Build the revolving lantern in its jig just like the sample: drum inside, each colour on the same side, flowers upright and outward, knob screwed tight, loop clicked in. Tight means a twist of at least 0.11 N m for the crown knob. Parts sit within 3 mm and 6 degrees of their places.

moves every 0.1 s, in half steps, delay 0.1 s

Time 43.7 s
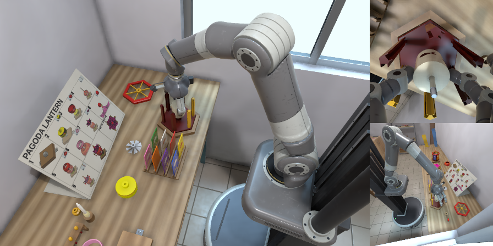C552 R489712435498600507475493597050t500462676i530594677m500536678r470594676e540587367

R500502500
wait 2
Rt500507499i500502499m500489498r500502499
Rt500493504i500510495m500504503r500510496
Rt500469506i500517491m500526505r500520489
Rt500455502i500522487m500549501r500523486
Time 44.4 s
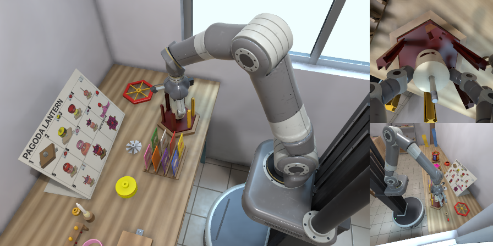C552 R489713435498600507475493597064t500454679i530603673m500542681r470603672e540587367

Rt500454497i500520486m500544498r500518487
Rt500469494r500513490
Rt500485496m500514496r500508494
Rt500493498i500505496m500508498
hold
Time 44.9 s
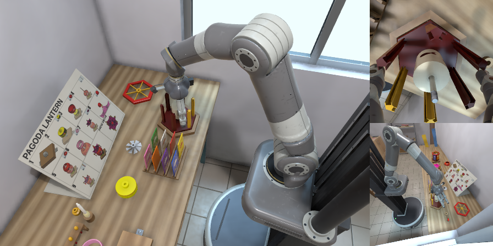C552 R489713435498600507475493597152t500410677i530620661m500589678r470625657e540587367

R500496500t500496499i500505496
R500490500t500498499
R500474500
R500454500i500501499
R496440495i500502498
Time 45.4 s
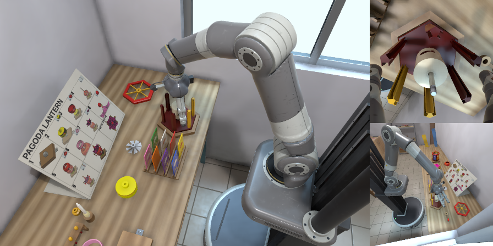C552 R489707435498600507475492597152t500407676i530623659m500591678r470625657e543585365

R488438491
R471450483497502499500t500509500i500502498m500491500
R451474469497504499500t500512500m500487500
R429492455497508499500t500512500i500502498m500488500
R412500444497508499500t500510500m500489500
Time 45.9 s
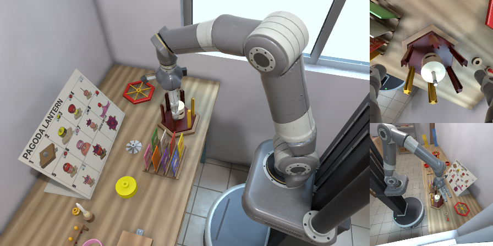C552 R478696428498600506479494598137t500418676i530622659m500579678r470625657e543584362

R406504440497508499500t500508500m500488500
R406510440496510499500t500507500m500488500
R413522442496508499500t500506500m500489500
R427542450498506501500t500507499m500488500
R440562456499506503500t500507499m500488500
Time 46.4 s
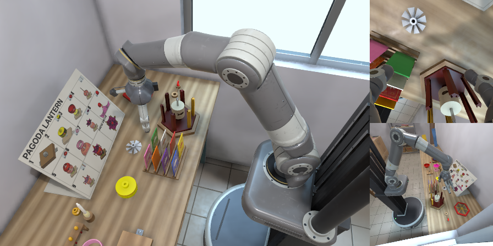C552 R454702413501600504486497599111t500428677i530622660m500562678r470625657e528592358

R450580460497506503500t500508499m500488500
R458588464498504501500t500509500m500488500
R463586468498504501500t500509500m500488494e449542486
R472568474t500510500m500488489
R481544483t500510500m500487483
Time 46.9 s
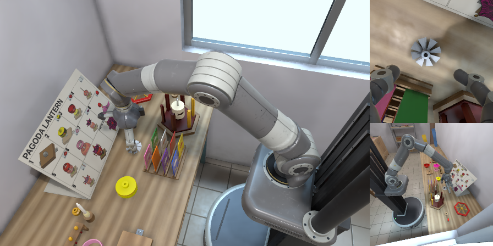C552 R443722403501600502491499600083t500438676i530622660m500544675r470625657e515602356

R491524493501502504500t500510500m500489487
R497510499501502502500t500509499m500490492
Rt500512493m500490498
Rt500512488m500487500
Rt500512484m500494500
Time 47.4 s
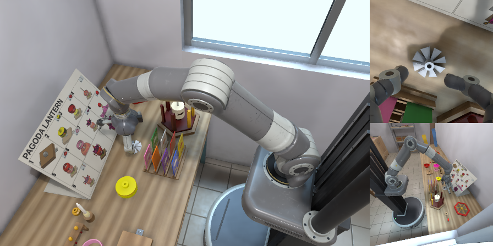C552 R441726402500600502492498600046t500456671i530622660m500525660r470625657e512605355

Rt500512487m500495500
Rt500509492m500497499
Rt500507497m500497500
Rt500506500
Rt500505501
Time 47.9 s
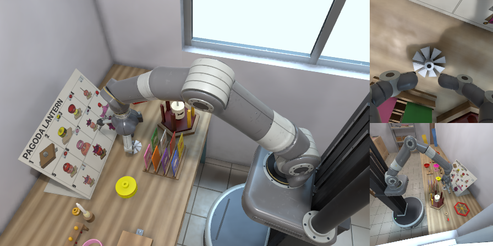C552 R441726402500600502492498600026t500470657i530622660m500519660r470625657e512605355

Rt500507501
hold
Rt500505500
Rt500500499m500499499
Rt500501499i500501499m500496498r500498502
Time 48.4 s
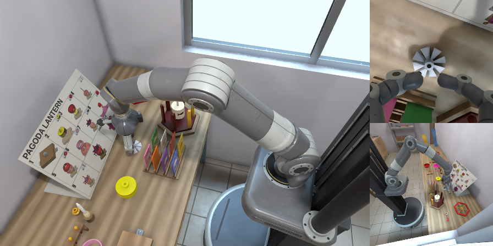C552 R441726402500600502492498600019t500476658i530622660m500519660r470625657e512605355

Rt500499500i500503497m500499500r500499500
Rt500502499i500502498m500497499r500499501
Rt500503500i500505496m500502501r500501499
Rr500504496
Ri500504497r500503497
R500504500i500501499
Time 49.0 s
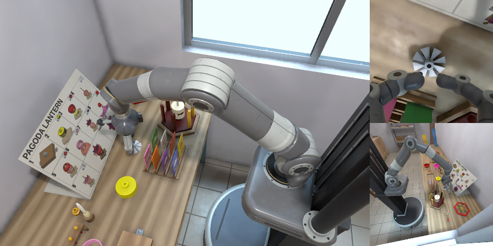C552 R441726402500600502492498600016t500478657i530624657m500518660r470623659e512605355

R499514498r500504497
R499524498
R500534500r500502498
R500536500i500502498
R500530500
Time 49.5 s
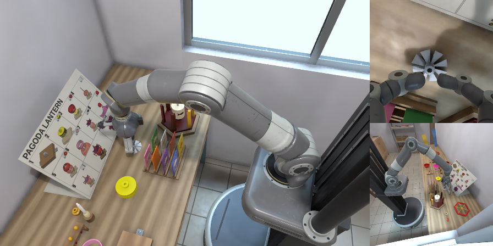C552 R441733402500600502492498600016t500479657i530623659m500519660r470625657e509608356

R500520500t500505500m500495500
R502510499
Rm500495500
R500500500t500499500m500499499
Rt500501499i500501499m500496497r500497502
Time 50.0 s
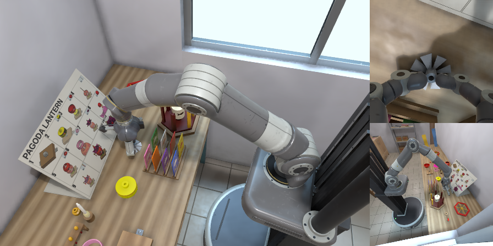C552 R441736402500600502492498600011t500482658i530622659m500516660r470625657e508609356

Ri500498502m500495497r500493506
Rt500502499i500496503r500493506
R500496500i500496503r500493506
R500488500i500497503r500492506
R501478502t500503499i500499500m500496499
R501468502t500504498i500499500m500495498r500494504
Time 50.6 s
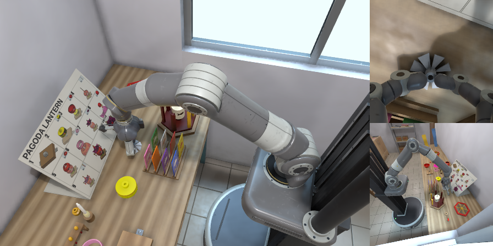C552 R441734402500600502492498600009t500482658i530615665m500514659r470614666e509608356

R503458503i500496502m500494498r500493504
R512450509500498500500t500505497i500492505m500493497r500492505
R526442520i500492505r500492505
R541434537500496500500i500492505r500492505
R553428549500494500500i500492505r500493504
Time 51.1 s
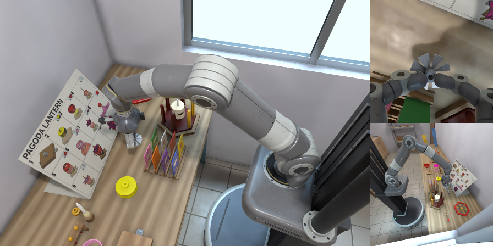C552 R445721405500600502490498600009t500482658i530607670m500514660r470604672e518600357

R562424554499494498500i500492505
R564422556499492498500i500493504
R563422558499492498500
R565428558499494498500
R571442556499494498500
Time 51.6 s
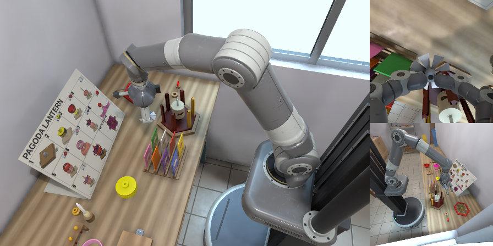C552 R462700420499600502483498599009t500482658i530597676m500514660r470598675e534589362

R578456553499494498500
R586470550499492498500
R583484543499492498500
R568494535
R547504524501498497500
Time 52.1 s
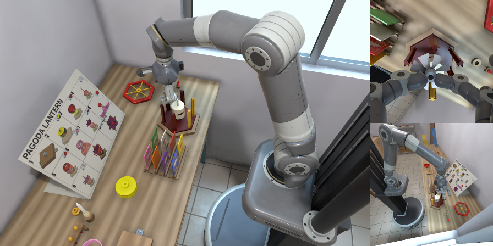C552 R484691433499600502477498597009t500482658i530597676m500514660r470598675e547583365

R524516513501498497500
R508520506
R503514501
R500504500
hold
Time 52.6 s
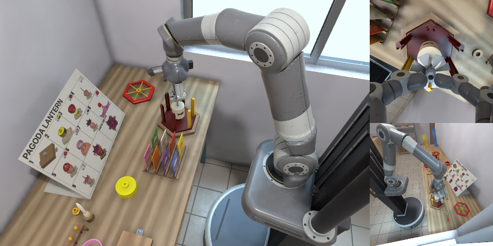C552 R489694436500600502476498597009t500482658i530597676m500514660r470598675e547584366

hold
R500500500500504500500
R499502498501508502500
R499504498501510502500
R500502500503510501500
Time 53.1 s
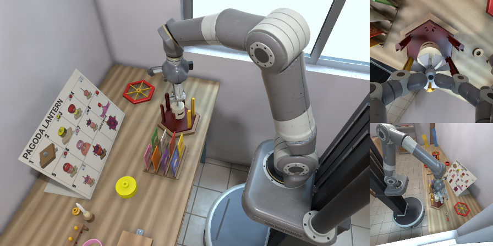C552 R489695436499600502481498598009t500482658i530597676m500514660r470598675e547583366

R500502500503508501500
R501502497503508501500
R501506497501506502500
R500510500
R501514502
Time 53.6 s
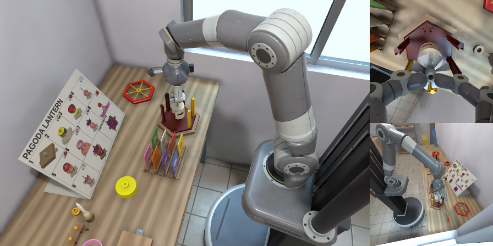C552 R489696435498600504487496599009t500482658i530597676m500514660r470598675e547583365

R500518500
R500528500
R500536500
R500536500
R500530500
